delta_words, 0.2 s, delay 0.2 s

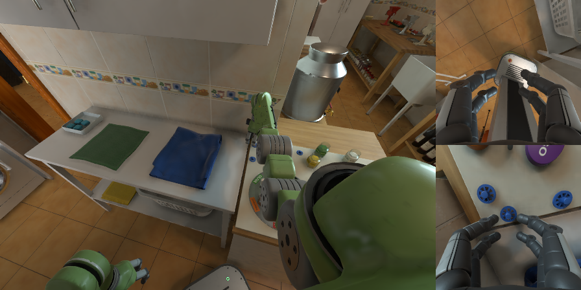R 197 665 646, 0 100 0, -48 0 -88, 30, tips 18 -24 146, 18 22 147, -18 22 146, -18 -23 147. L -263 655 24, 0 100 0, 67 0 74, 40, tips 18 28 147, 18 -28 146, -18 -28 146, -18 28 147. Base. Camera 709, 0 74 68, 100 0 0

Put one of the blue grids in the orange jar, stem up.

R left 1 down 12 tipaway 0 close 13t500506500i500492500m500492500r500508500 L close 1i500500500m500500500r500500500 B500500500
